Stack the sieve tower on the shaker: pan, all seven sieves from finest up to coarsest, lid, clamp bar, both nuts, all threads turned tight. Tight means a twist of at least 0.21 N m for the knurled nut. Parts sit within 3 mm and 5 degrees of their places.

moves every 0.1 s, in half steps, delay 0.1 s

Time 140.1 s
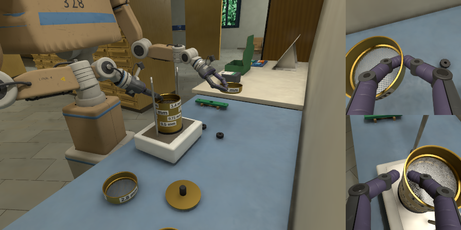C526 R481567425566561544560493420013t500485646i500515646e392530353 L554571454563555445430509429000t500506645i500494646e456529511

hold
R498488501t500499500 L479474485500510500500
R497476499 L461450469500520500500
R497464499 L450434458500526500500
R495458498t500498500i500502500 L443428452500530500500
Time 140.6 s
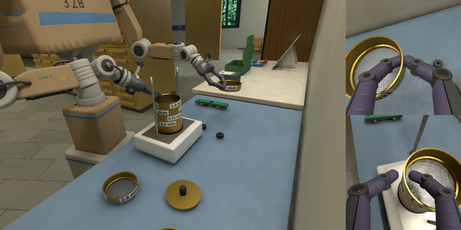C526 R481564425566561544560493420014t500484646i500515646e393529353 L548564449557555439424509436000t500506645i500494646e455529512

R479458487500492500500e508486466 L440428449498532501500
R461466469501486502500 L439428448499532503500
R446488445503484503500 L438430446499532503500
R441508427503486503500 L433434444499530503500
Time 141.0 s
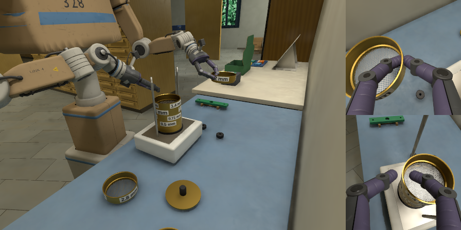C526 R476556420563561548565493424018t500483646i500517646e391525342 L535549438542555428411508455000t500506645i500494646e459527510

R454522417503498503500 L429442441501526502500e535484496
R473528410503510503500 L428452437500526500500e541480511
R489532411503520501500 L426468438499526503500e535482511
R495538415503528501500 L420480438499524503500e528484504
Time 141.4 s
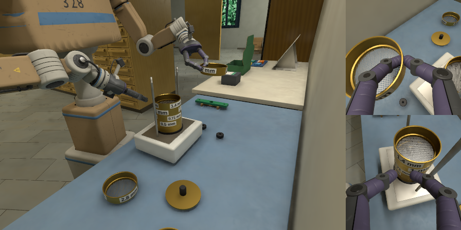C526 R468561401563561548563496423018t500483646i500517646e378517330 L520538424527556421404507473000t500506645i500494646e466524510

R494544429504534500500 L413494443499522503500e509494496
R489548444504536498500 L407506450499520503500e487508486
R484550463501536497500 L404520467499516503500
R480554478501536497500 L407532485499510503500
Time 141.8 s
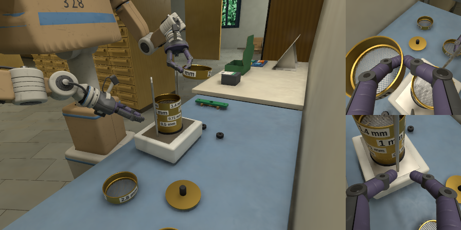C526 R467572386573560534543499410018t500483646i500517646e367517333 L501539412514556418401506487000t500506645i500494646e463526509

R475556487503536497500 L411542505
R475552493501534497500 L416546518499500503500
R478544499499528498500 L433544522498496501500
R484532503499520498500 L457536521498496501500
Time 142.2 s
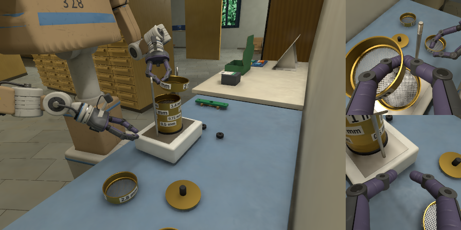C526 R462583382580558516519500402018t500483646i500517646e360522346 L482549413511556418401504490000t500506645i500494646e445532514

R491518504499512498500 L478520514
hold
R498498501500502500500 L500498500
hold
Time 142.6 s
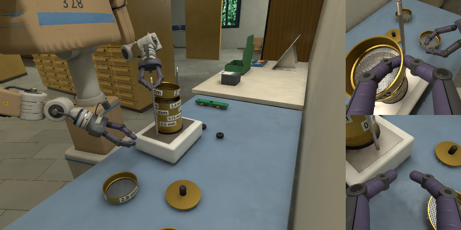C526 R461587382581557510512500401018t500483646i500517646e359523350 L478553415512556418401503488000t500506645i500494646e441533516

L498498501
L496504502501500497500
L494512500500500496500
L496514502
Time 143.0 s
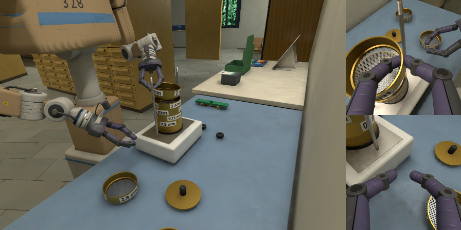C526 R460587381581557510512500401018t500483646i500517646e359523350 L478554415512556418401504488000t500506645i500494646e439533516

L496516502
R501498502 L499512503
L501510502
L503508503
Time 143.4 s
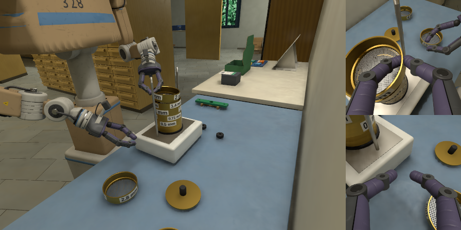C526 R461587381581557510512500401018t500483646i500517646e359523350 L477557415512556418401505488000t500506645i500494646e437533517

L503506503
L502508504
L501512502
L501514502
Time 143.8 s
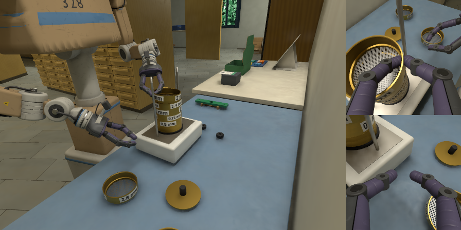C526 R460587382581557510512500401018t500483646i500517646e359523350 L478559415512555417401505488000t500506645i500494645e437533517

L499514503
hold
L494498502t500481490i500531480
Lt500493497i500512495
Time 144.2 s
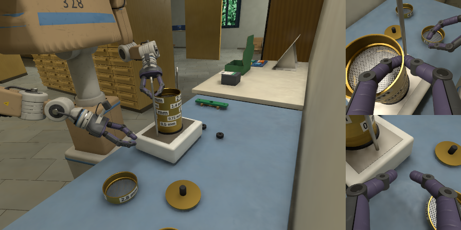C526 R461587382581557510512500401018t500483646i500517646e359523350 L478561415513555418401505488000t500506645i500494646e436533517

Lt500501500i500499500
L498498501t500503500i500497500
Lt500505500i500496500
Lt500507500i500493500
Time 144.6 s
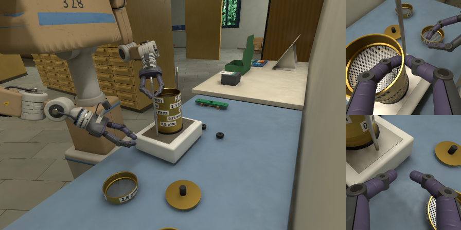C526 R461587382581557510512500401018t500483646i500517646e359523350 L478561415513556418401505488001t500509645i500491646e436533517

Li500493500
Lt500503501i500496501
hold
hold
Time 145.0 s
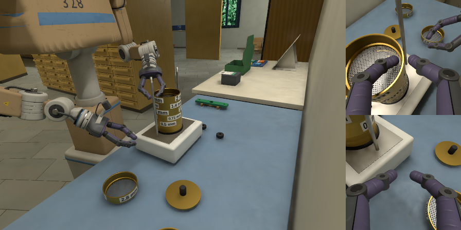C526 R461587382581557510512500401018t500483646i500517646e359523350 L478561415513556418401505488014t500515646i500485647e436533517

R490506481496502502500 L498488501t500501500i500499500
R481518456493506503500e495490483 L499476503
R471526443491508504500 L499464503
R465530443489510505500 L498458505500498500500t500505500i500495500
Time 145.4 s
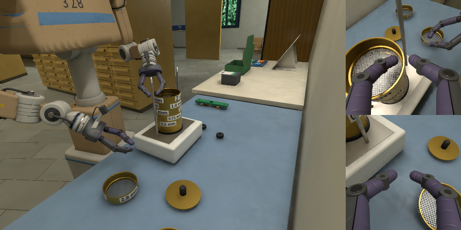C526 R457591373580559504508496400018t500483646i500517646e358522348 L478556415513556418401505488015t500516646i500484647e438533517

R469530457491508504500 L504458529500492500500t500517500i500483500
R479528476494504502500 L511466558500484500500t500520500i500479500
R490516491 L522488582499476503500
R497504499 L535510594499470503500
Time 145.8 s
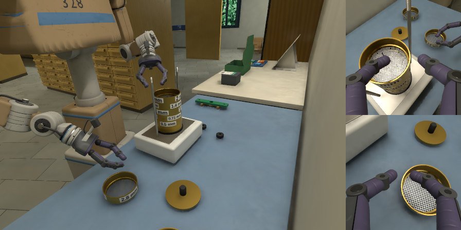C526 R453597366579561499505492400018t500483646i500517646e356521348 L481550426522556420403504476052t500535646i500466647e435532525

L549528586499468503500
L562540576499468503500t500501500
L572546567501472502500
L577548563501472502500
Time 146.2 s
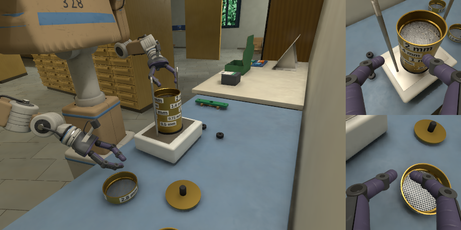C526 R452597366579561498505492400018t500483646i500517646e356521348 L494559443538556426411502455058t500537646i500463647e428530533

L579546558501472502500
L575542555501474502500
L563534547501478502500
L547524534500482500500
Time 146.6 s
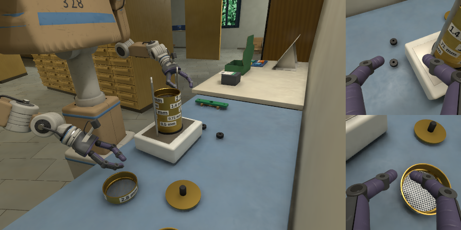C526 R453597366579561498505492400018t500483646i500517646e356521348 L511568455550557435420500440058t500537646i500463647e429530533

L523510519
hold
L498498501
hold
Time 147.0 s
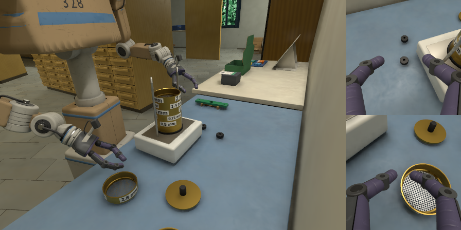C526 R453597366579561498505492400018t500483646i500517646e356521348 L515570458552557437423500436058t500537646i500463647e430530532

hold
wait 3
R501498502
hold
hold
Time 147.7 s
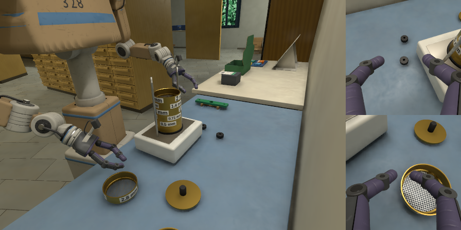C526 R453597367579561498505492400018t500483646i500517646e357521348 L514570458552557437423500436058t500537646i500463647e430530532

hold
R496516502
R496534502
R498538501
R498536501
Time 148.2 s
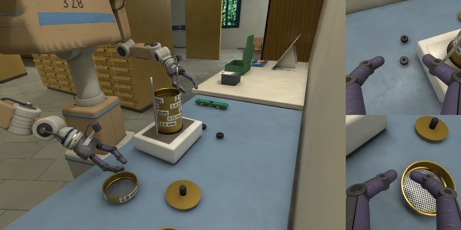C526 R453602367579561498505491400018t500483646i500517646e359524351 L514570458552557437423500436058t500537646i500463647e430530532

R498532501500502500500
R498526501
R498516501
hold
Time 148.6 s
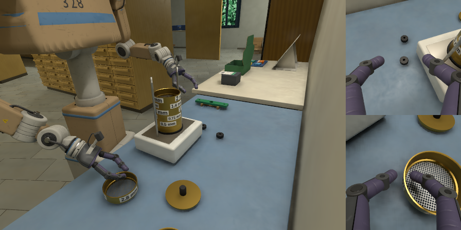C526 R453609367579561498504491400018t500483646i500517646e361526354 L514570458552557437423500436058t500537646i500463647e430530532

hold
Rt500505500i500496500
hold
Rt500505500i500496500
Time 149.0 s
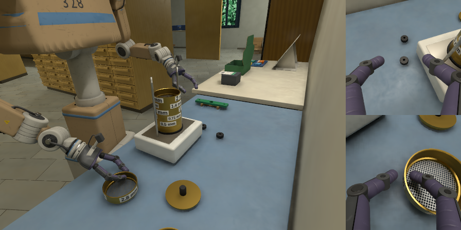C526 R453610367579561498504491400012t500486646i500515646e362526354 L514570458552557437423500436058t500537646i500463647e430530532

Rt500505500i500496500
Rt500505500i500496500
Rt500505500i500496500
Rt500505500i500496500
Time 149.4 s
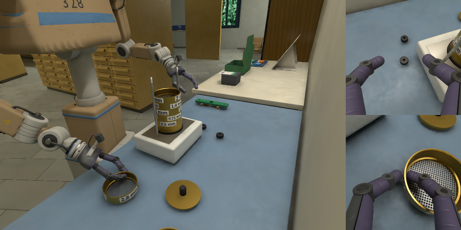C526 R453610367579561498504491400002t500492646i500511646e361526354 L514570458552557437423500436058t500537646i500463647e430530532

Ri500496500
Rt500504498i500494497
Rt500514492i500478488
Rt500524484i500465476
Rt500526482i500462473
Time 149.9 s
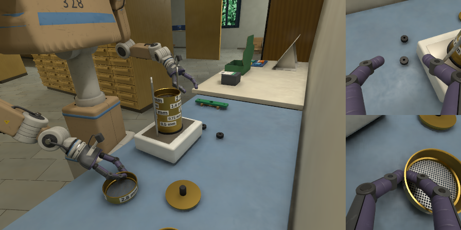C526 R453610367579561498504491400000t500495645i500508646e361526354 L514570458552557437423500436058t500537646i500463647e430530532

hold
Rt500525484
hold
Rt500524484
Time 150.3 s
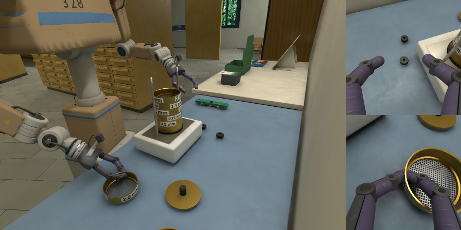C526 R453610367579561498504491400000t500496644i500508645e362526354 L514570458552557437423500436058t500537646i500463647e430530532

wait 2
R498488501
R498472501
R500442500e479480470
R499418498e472470460
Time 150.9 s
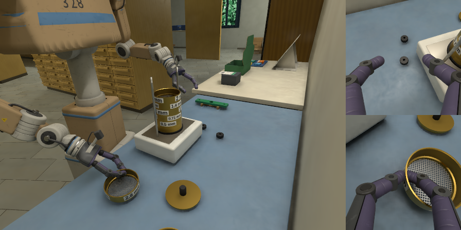C526 R453603366579561498504491400000t500496644i500508645e359524351 L514570458552557437423500436058t500537646i500463647e430530532

R498414501
R498426501
R498456501
R498484501
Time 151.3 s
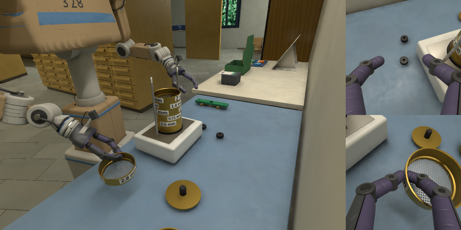C526 R452589366579561498504492400000t500496644i500508645e354518345 L514570458552557437423500436058t500537646i500463647e430530532

hold
hold
R524472510499492498500
R551446518499484498500
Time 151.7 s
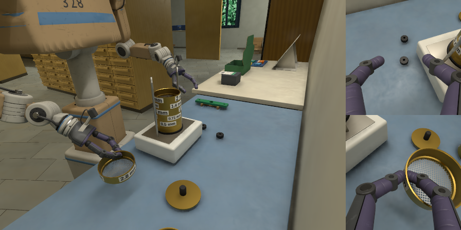C526 R454586367579561500506492401000t500496644i500508645e355518344 L514570458552557437423500436058t500537646i500463647e430530532

R568432521500478500500
R574426525500476500500
R574424527500476500500
R575422529500476500500
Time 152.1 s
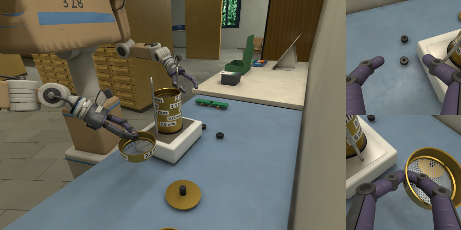C526 R470571373578561513522491403000t500496644i500508645e366518336 L515570457552557437423500436058t500537646i500463647e430530532

R577420533500476500500
R575422534501476502500e604490463
R574426536501476502500e611486470
R574426541501478502500e617484485
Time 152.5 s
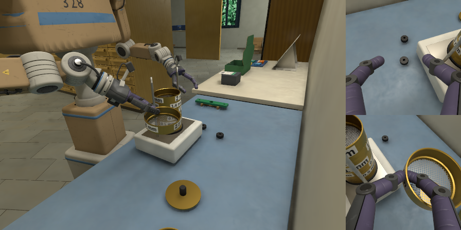C526 R487555381575561526539491408000t500496644i500508645e387517330 L514570457552557437423500436058t500537646i500463647e430530532

R566432553503480501500e614486504
R557438569503480501500
R538454586501484502500
R515470598501490502500
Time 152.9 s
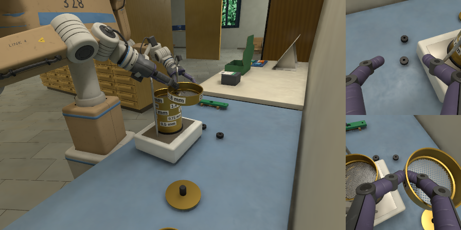C526 R500543395570561536551493414000t500496644i500508645e409516334 L515570458552557437423500436058t500537646i500463647e429530532

R482486601500492500500
R454500596
R433510587e477534542
R426516577
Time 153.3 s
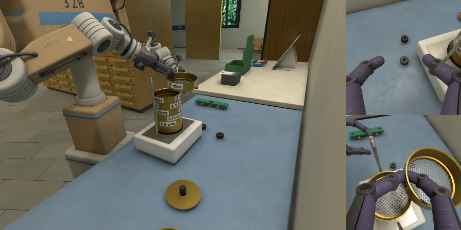C526 R492542417569561539554493416000t500496644i500508645e411522345 L514570458552557437423500436058t500537646i500463647e429530532

R435520558502498499500
R453518537
R474510515500500500500
Rt500523485i500462472
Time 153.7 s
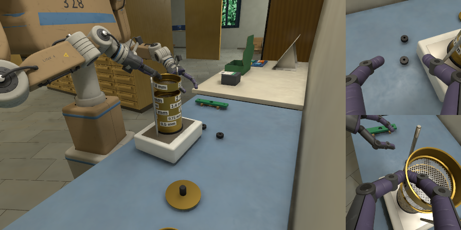C526 R482546426568562540555493416000t500496644i500508645e404526349 L514570458552557437423500436058t500537646i500463647e430530532

R497498499
hold
hold
hold
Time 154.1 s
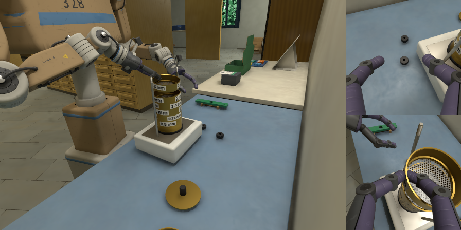C526 R482547426568562539554493416000t500496644i500508645e404526349 L515570458552557437423500436058t500537646i500463647e430530532

hold
hold
R496498500
hold
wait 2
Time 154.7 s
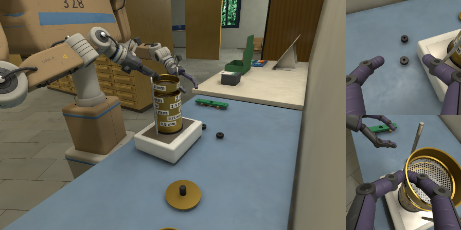C526 R481547426568562539554493416000t500496644i500508645e403526349 L515570458552557437423500436058t500537646i500463647e430530532

R497504499
R497512499499500498500
R496516500
R497514499
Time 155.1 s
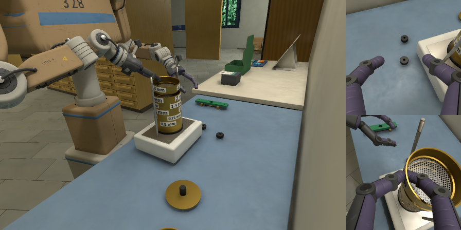C526 R481549426568561539554493416000t500496644i500508645e402526349 L515570458552557437423500436058t500537646i500463647e430530532

R497512499
R499510498
R500508496
R500506496
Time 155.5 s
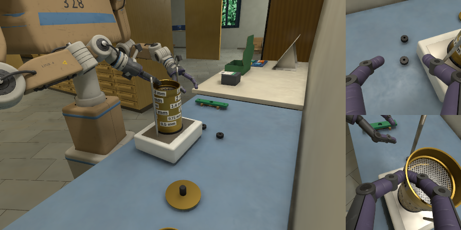C526 R481552425568561539554493416000t500496644i500508645e401527348 L515570458552557437423500436058t500537646i500463647e430530532

R500508496e502496495
R498512496e502498495
R498514496
R498508501
